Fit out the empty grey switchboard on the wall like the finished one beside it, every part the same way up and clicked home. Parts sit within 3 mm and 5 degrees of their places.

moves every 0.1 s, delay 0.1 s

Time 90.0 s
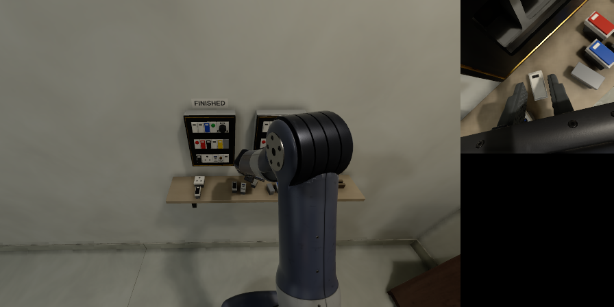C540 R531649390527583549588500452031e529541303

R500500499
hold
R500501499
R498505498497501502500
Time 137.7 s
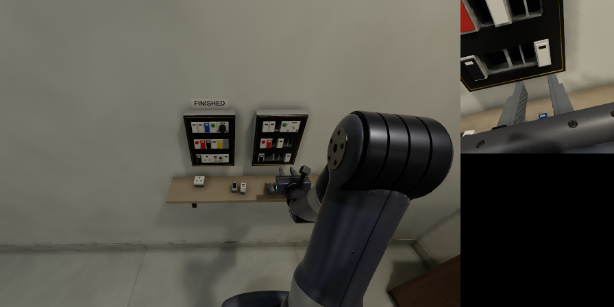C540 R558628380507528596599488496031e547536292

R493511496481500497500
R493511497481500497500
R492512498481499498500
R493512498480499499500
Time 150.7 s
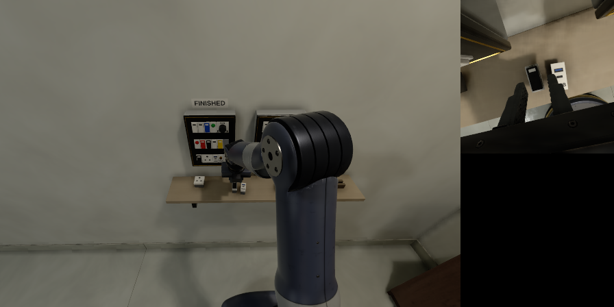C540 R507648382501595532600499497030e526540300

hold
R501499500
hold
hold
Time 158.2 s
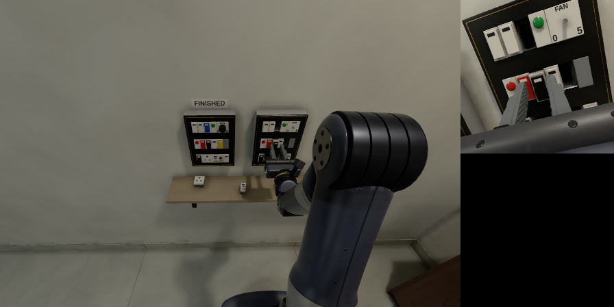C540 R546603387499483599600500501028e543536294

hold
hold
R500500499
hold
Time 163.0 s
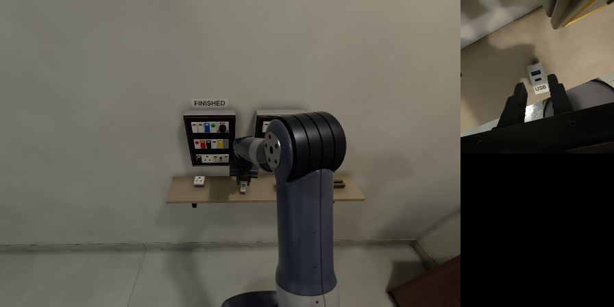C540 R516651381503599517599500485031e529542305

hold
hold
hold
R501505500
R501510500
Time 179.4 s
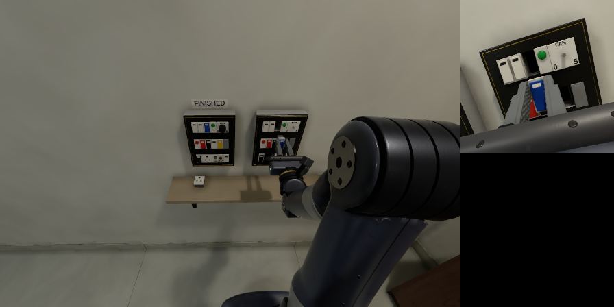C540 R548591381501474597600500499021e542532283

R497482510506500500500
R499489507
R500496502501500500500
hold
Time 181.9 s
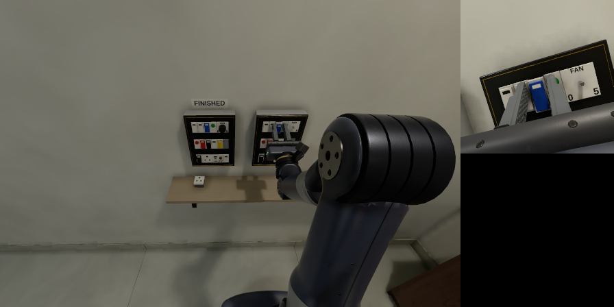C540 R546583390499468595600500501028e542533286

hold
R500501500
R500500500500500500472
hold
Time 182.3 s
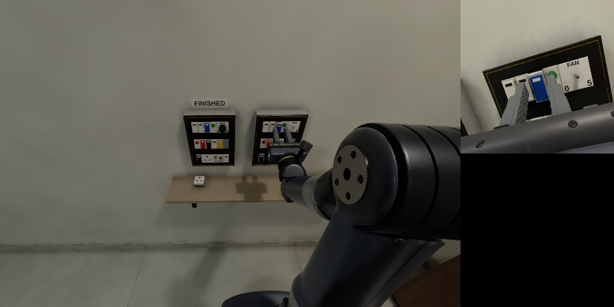C540 R547584387499477597600500501028e541531278

hold
hold
hold
hold
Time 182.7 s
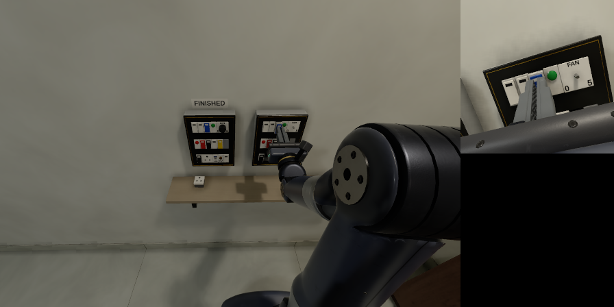C540 R546584387499477597600500501000e541531278

R500500501
R500500505
R500500509
R500499510
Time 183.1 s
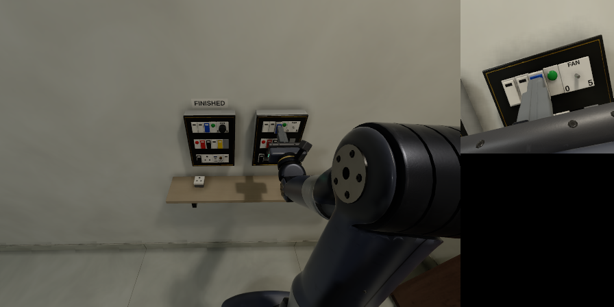C540 R546584388499477597600500501000e541531279

R501499509
R501499510
R501499513
R500499514
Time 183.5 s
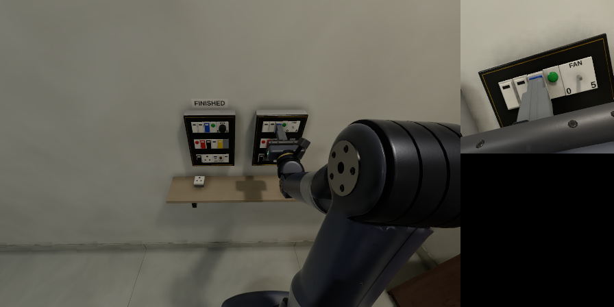C540 R546584391499478597600500501000e541532281

R500499514
hold
hold
R501500501
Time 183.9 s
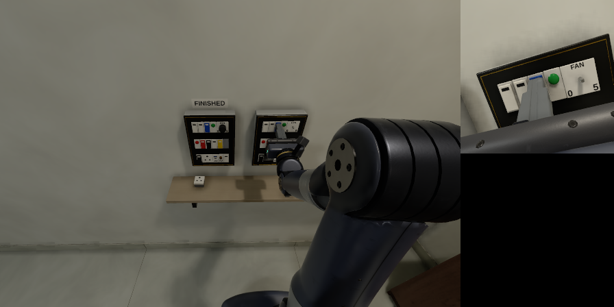C540 R546584393499477597600500501000e541532283

R499500491500500500540
R491506481499500500540
R482513477496500500540
R473519482491498501540
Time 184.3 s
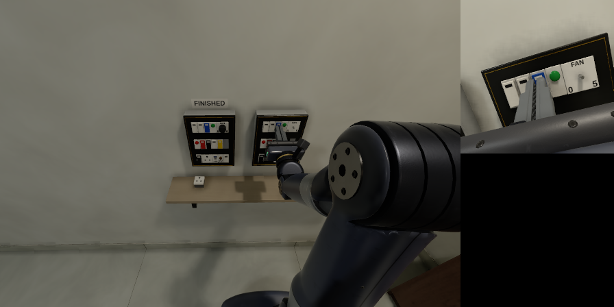C540 R545585388499478598600500501007e541531279

R468523488487495503538
R471521493486492504500
R477518496485491505500
R479516498485491506500
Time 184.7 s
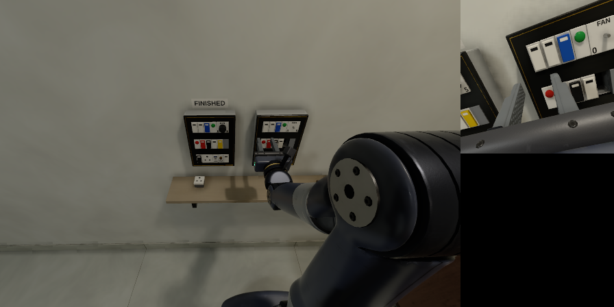C540 R532594383493494600600505507043e538530273

R477517498484491506500
R474520499483492505500
R471522499483494503500
R469523500482495502500
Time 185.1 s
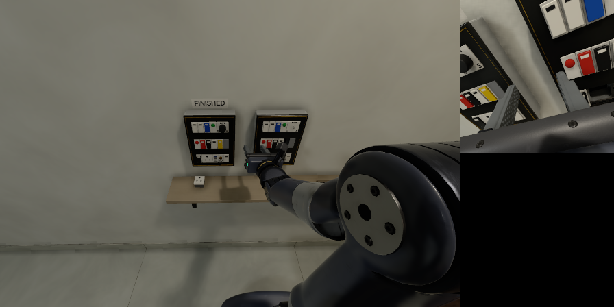C540 R522602382480516597597516517054e538530269

R468524500481495501500
R468524500482497500500
R467525501482498499500
R466526502481499497500
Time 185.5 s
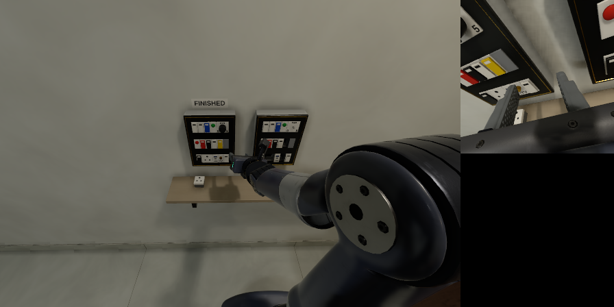C540 R508612382474541588596523518054e536530271

R466527502481499496500
R464528501482501495500
R464528502483502493500
R466527503486505490500
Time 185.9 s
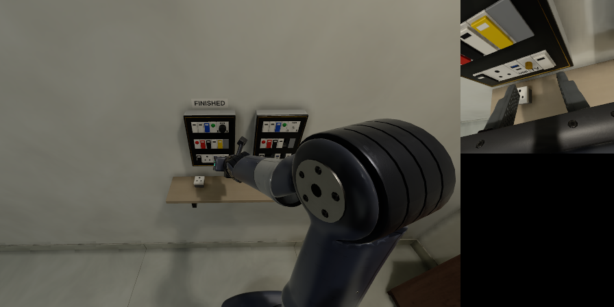C540 R493624383476565573597522512054e531532280

R468527502488506489500
R469526503490507488500
R468528505490507488500
R470529506491504492500
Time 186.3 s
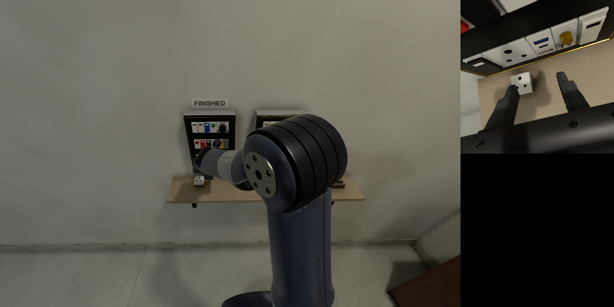C540 R478635385493580560600508500054e518538292

R474528505492501497500
R481524505495500499500
R489518505498500500500
R496509503
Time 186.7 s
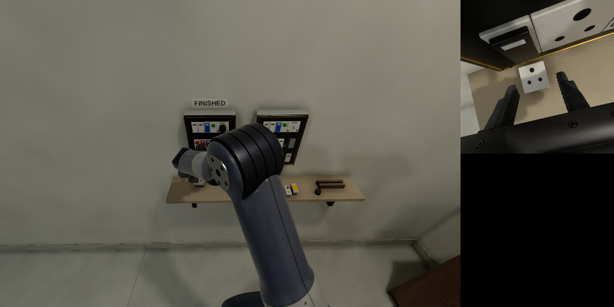C540 R467648388502586550600499496054e506547303

R499502501
hold
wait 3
R502499499
R502498500
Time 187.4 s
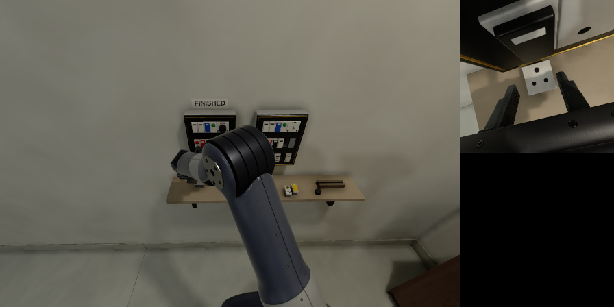C540 R465650389502587550600500496054e505549304

R502498500
hold
hold
hold
R501504499
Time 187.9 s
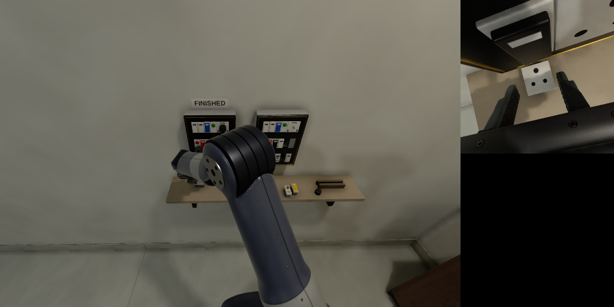C540 R465650389502587550600500496054e505549304

R501510499
R501513500
R501511500
R501507499
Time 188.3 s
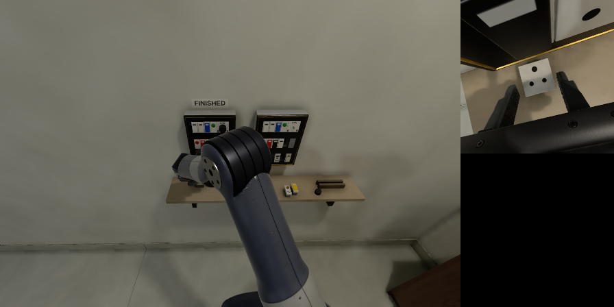C540 R466654389502587550600500496054e504551306

R501504499
hold
hold
R501499499500501500483
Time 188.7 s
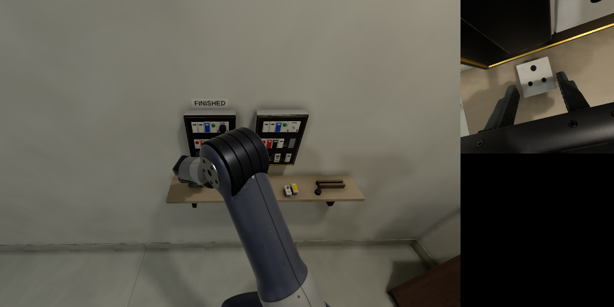C540 R465656389502587550600500496054e503552307

hold
hold
hold
R501498499
R501495494500499500500
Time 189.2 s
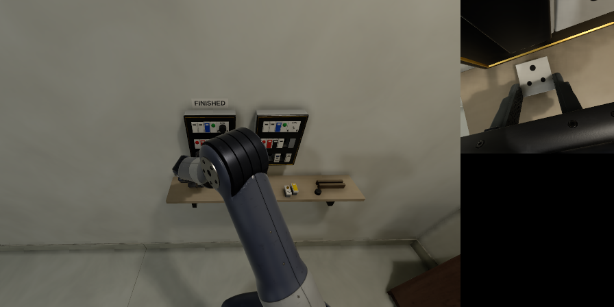C540 R465656389502587550600500495043e503552307

R502493488500498500490
R502495482500497501500
R501498480500497501500
R501502484500498500500
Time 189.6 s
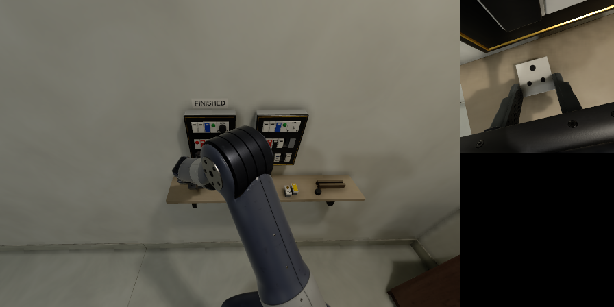C540 R466655384501587550600500498043e504549304

R501504490500499500510
R501503496
hold
R501500499
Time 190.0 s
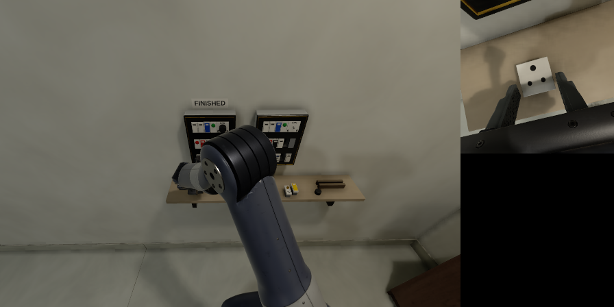C540 R466656380500587550600500500053e504548302

hold
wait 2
R501492500
R501484500499500500500
R502480500496500500500
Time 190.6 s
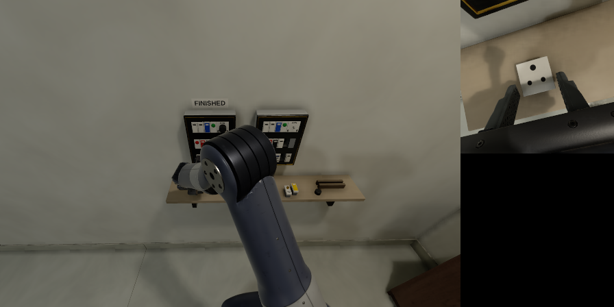C540 R466655380500587550600500500053e505547301

R502481500491500499500
R501488501488500499500
R500496504486500500500
R501504506488500500500
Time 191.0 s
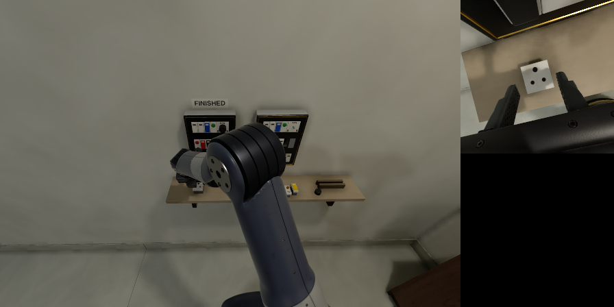C540 R466648380500592540600499500053e507546301

R501509506492500500500
R501506503
R501502500499500501500
R501499499
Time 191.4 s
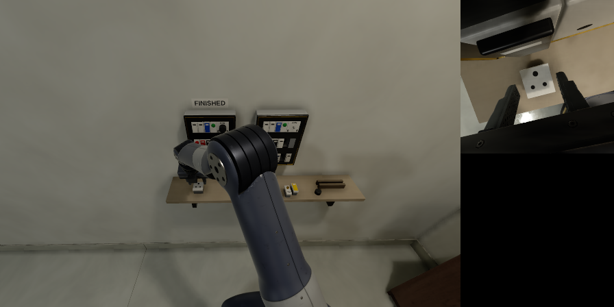C540 R466651382500596528600500501053e506550306

hold
R501500500
R500504500500501500500
R500509500
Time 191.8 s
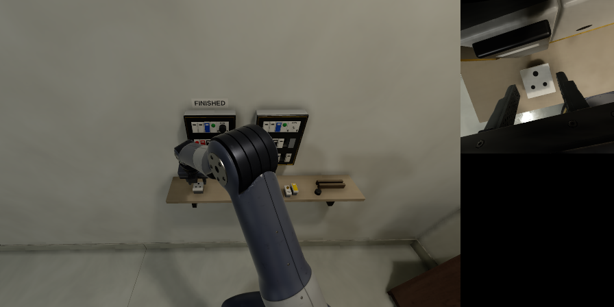C540 R466651382499596527600500501053e506550306

R500511500
R501511499
R501508499
R501504499
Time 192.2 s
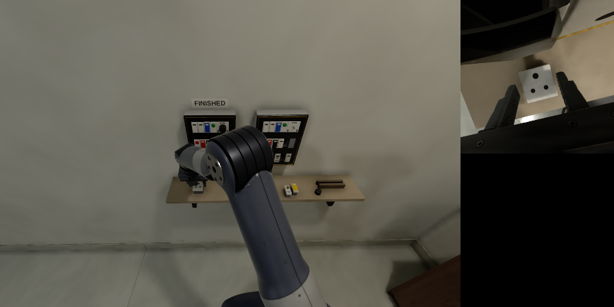C540 R465655382500596527600500500053e505552308

hold
hold
R501499500500500500484
hold
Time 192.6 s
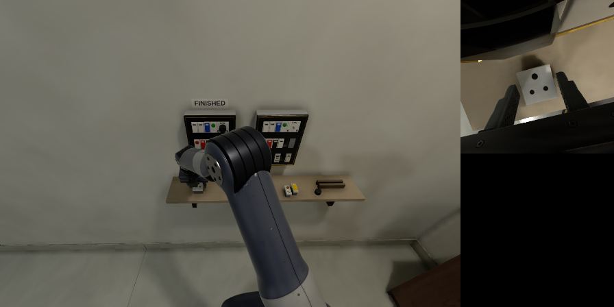C540 R465657382500596527600500500053e505552309

hold
hold
hold
hold
R506489498502500500490
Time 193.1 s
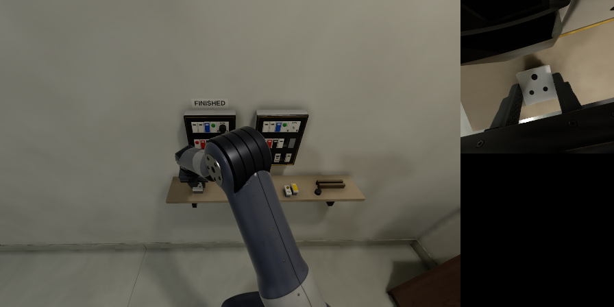C540 R465657383500596527600500500043e505552309

R512479496504500500500
R521475495508499502500
R527476496512499505500
R528480496514497509500
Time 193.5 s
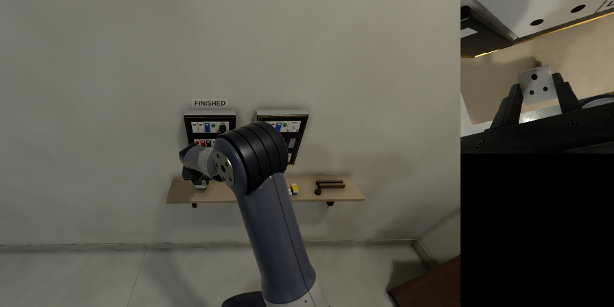C540 R472649381498593536600502501043e509547304

R525486497514496511500
R524488498514495512500
R525489498514496511500
R528488498516497510500
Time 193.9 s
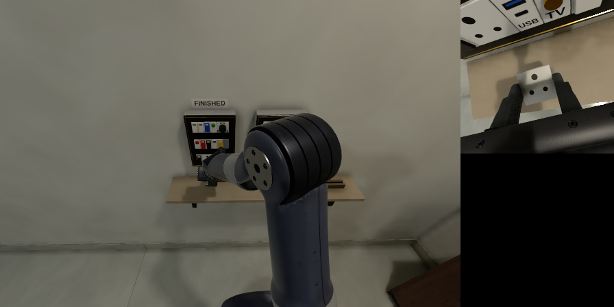C540 R483643381481582554598517509043e520538294

R528488498518498508500
R530488499519499506500
R530489499519500505500
R531489500519501504500
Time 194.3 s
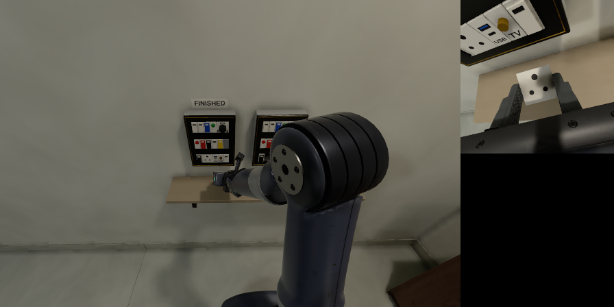C540 R495638380472563573596524517043e528535289

R532488500520502503500
R532489500520503502500
R531490500519504501500
R531490501519505500500
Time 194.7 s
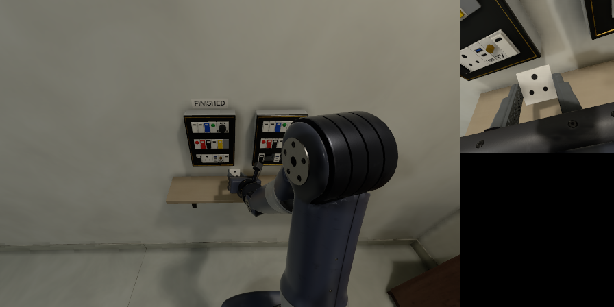C540 R508634380473538588595522520043e532535291

R530489501519505499500
R529490501519506498500
R528491501519507497500
R525492501518508496500
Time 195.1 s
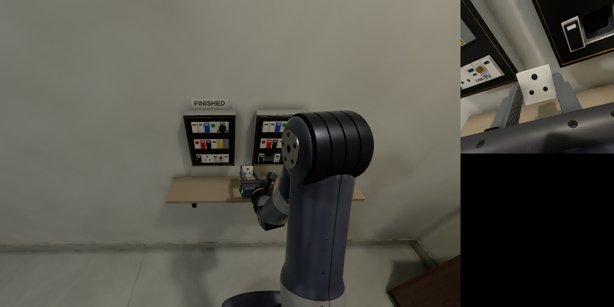C540 R521630380481513597598514517043e534539301

R522493501517509495500
R521493502517510495500
R522493503517509496500
R526492504516507497500
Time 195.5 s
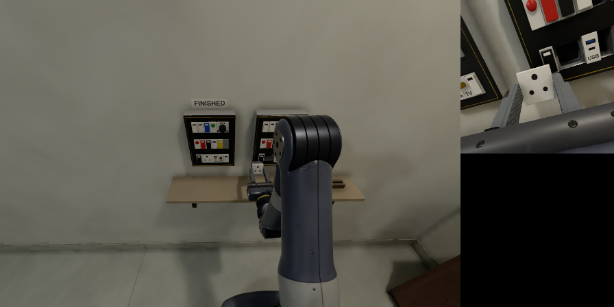C540 R531627381494490599600503506043e535548314

R530491506514504498500
R527492509510502500500
R519494510
R509497506502500500500
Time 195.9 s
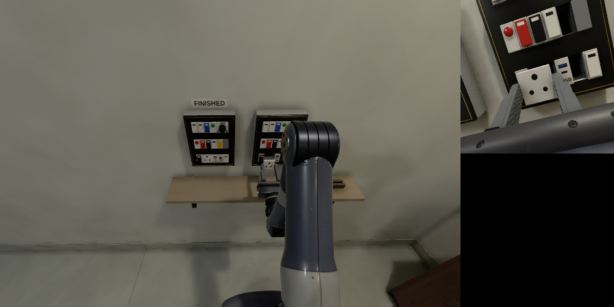C540 R542624384499472596600500501043e541556323

R503498502
hold
hold
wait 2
R500500499
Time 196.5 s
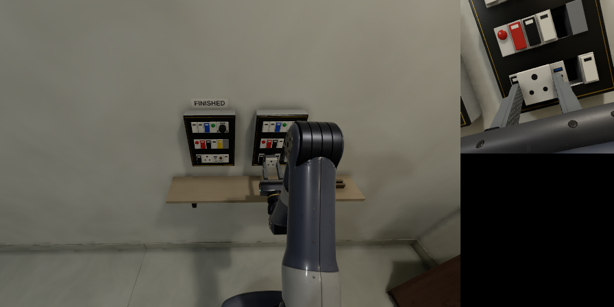C540 R544624385499472596600500501043e544556324

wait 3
R500499500499501500500
R500500501
R500500505
R500500509500501500500
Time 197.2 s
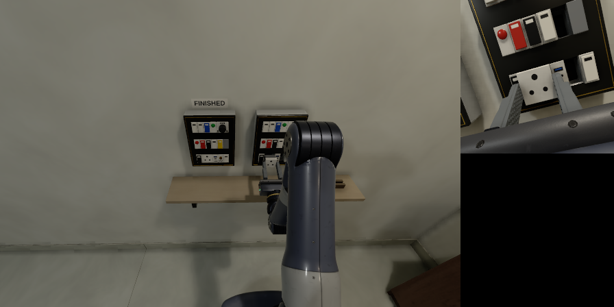C540 R544624385500472596600500500043e543556323

R500499510
R500499510
R500499510
R500499509
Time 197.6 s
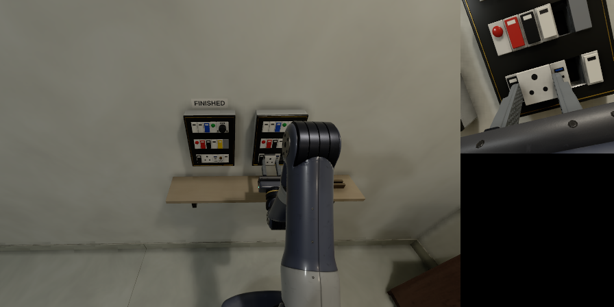C540 R544624390501473596600500499043e542556324

R500499506
hold
hold
R500499502
R500499501500500500510
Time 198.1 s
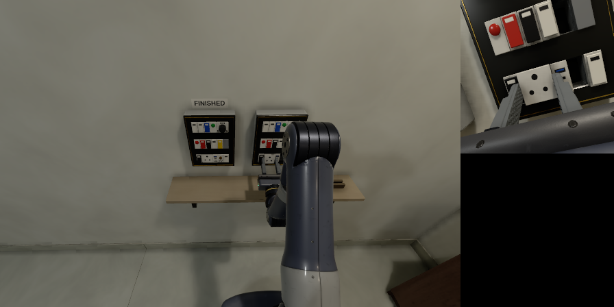C540 R543624392501473596600500499043e542557324

R500499501500500500507
hold
hold
R500499500499500500500
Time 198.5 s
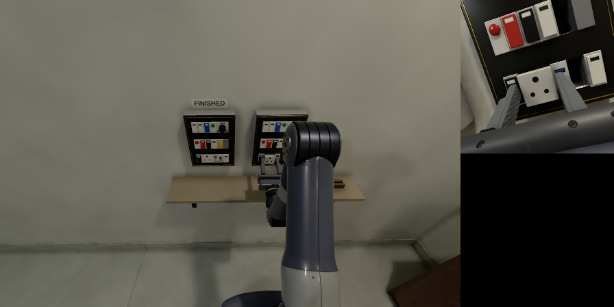C540 R543624392500473596600500500050e542556324

R500496494493500500500
R500494487487500500500
R500495488490500500500
R501498494
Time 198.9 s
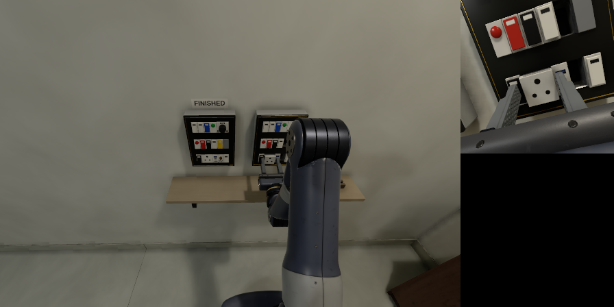C540 R543623389500482598600500500050e542550317

hold
R501500499500500501466
R500500499
hold
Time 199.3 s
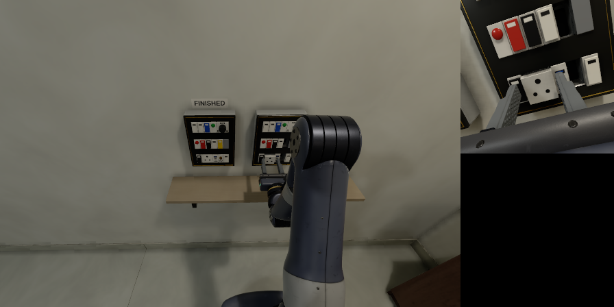C540 R544622388500486599600500500048e542548314

hold
hold
hold
R500499500
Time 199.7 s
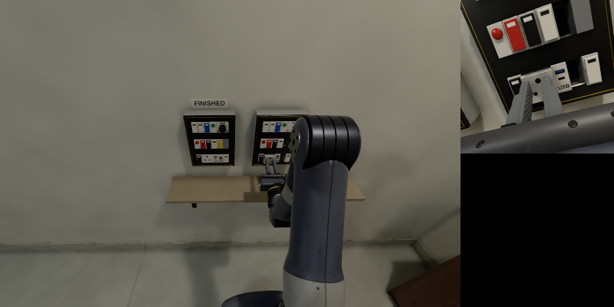C540 R543623388500486599600501500016e542548314

R500499504
R501500509
R501500510
R500499509
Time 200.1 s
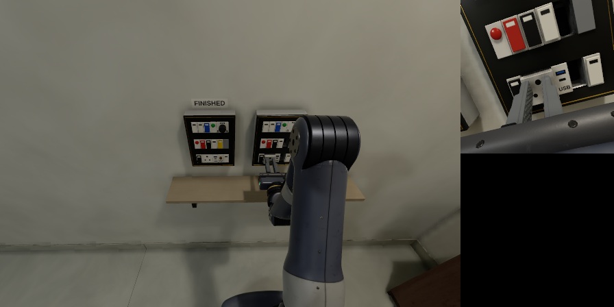C540 R543623390500486599600501500016e542548315

R500499509
R500499509
R501500510
R501500512
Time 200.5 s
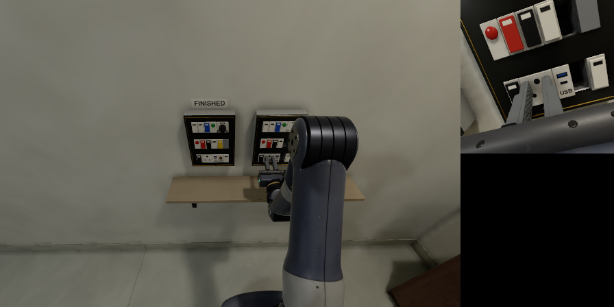C540 R543622393500486599600501500016e542549316

hold
hold
hold
R500500501
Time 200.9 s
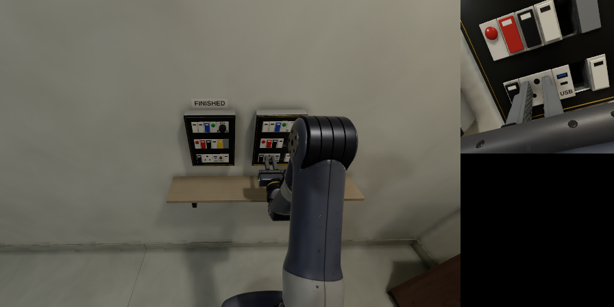C540 R543622394500486599600501500016e542549316

R500500491499500499500
R502501480495500499500
R505502475490500500515
R507505478485501499500
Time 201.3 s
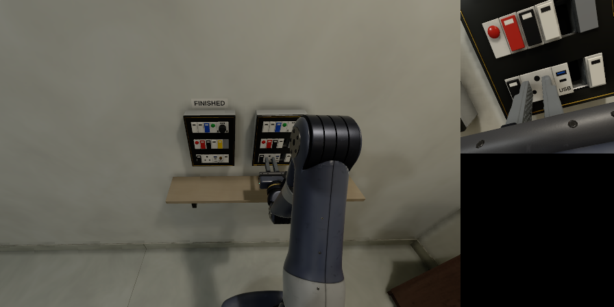C540 R544623389500489599600500500016e542547312

R507507483483503497500
R508508486482504496500
R509508488481503495500
R511509489481503496500
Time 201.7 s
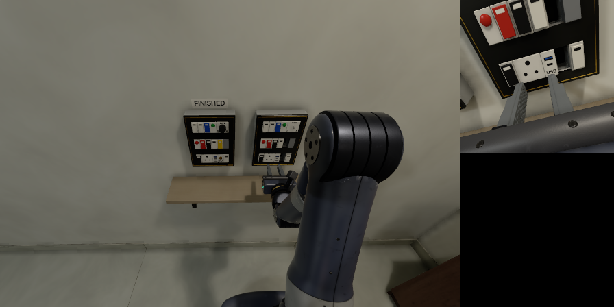C540 R546626381504513599600496497031e542538298

R511510489480503497500
R512511490480503498500
R512512490480503499500
R512513491480502499500
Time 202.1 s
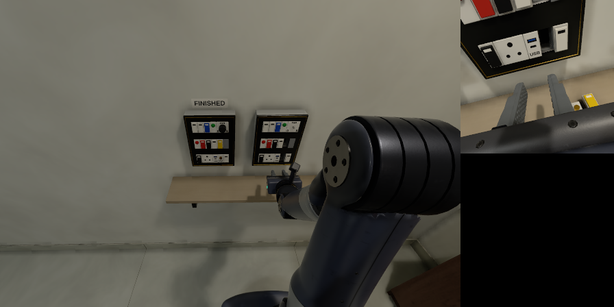C540 R551630377508540591599491495031e542532283

R511512492480501500500
R511512493480501500500
R513512494481502500500
R512512494481502501500
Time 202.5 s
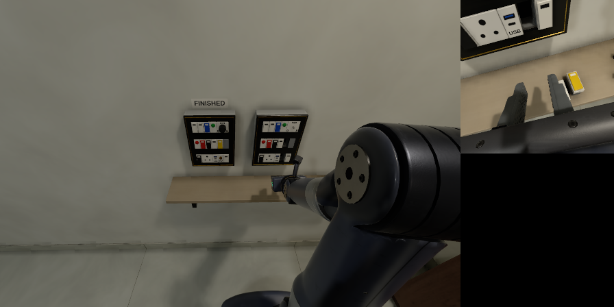C540 R555635374510564576599489496031e542531278

R511512494480501503500
R509511495480500504500
R509511496481500504500
R509511496481500505500
